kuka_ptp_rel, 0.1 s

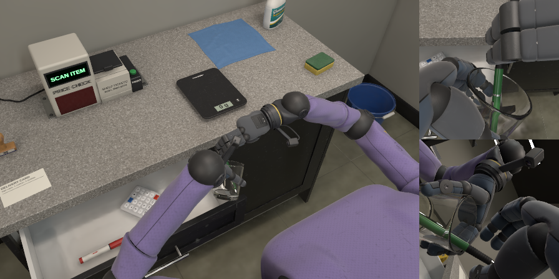R joints 110 9 -58 95 92 -40 -23, 509 157 1077, 29 70 -65, -29 72 64, 32, tips 16 17 105, 26 64 106, 7 64 106. L joints 127 57 -57 122 112 -96 107, 450 182 1035, -21 -62 -75, -86 -25 44, 55, tips 17 -3 106, 26 -74 107, 7 -74 107. Torso joints 118. Camera 3 504 1790, 57 -34 -75, -50 -87 1

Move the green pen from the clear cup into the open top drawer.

R: PTP_REL {A1 -0.22, A2 -0.28, A3 -0.07, A4 -0.27, A5 0.18, A6 -0.01, A7 -0.66}
R: GRIP(24.8)
R: SET_thumb({thumb_x 0.1, thumb_y 2.4, thumb_z -0.5})
R: SET_index({index_x 0.0, index_y -1.3, index_z -0.5})
R: SET_middle({middle_x 0.0, middle_y -1.3, middle_z -0.5})
L: GRIP(40.2)
